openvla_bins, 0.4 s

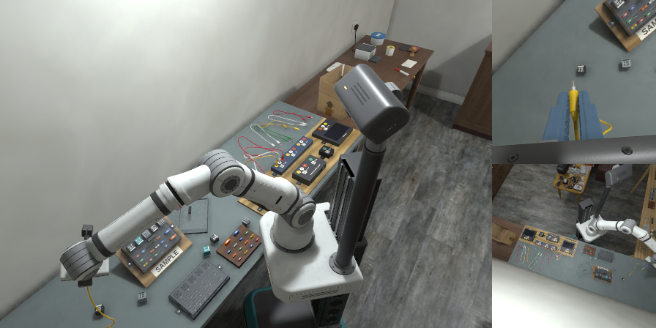R -442 303 963, -34 39 86, 93 -2 38, 9. Base. Camera 1279, -4 -73 -68

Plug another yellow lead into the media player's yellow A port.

128 80 83 106 113 136 1 128 128 128
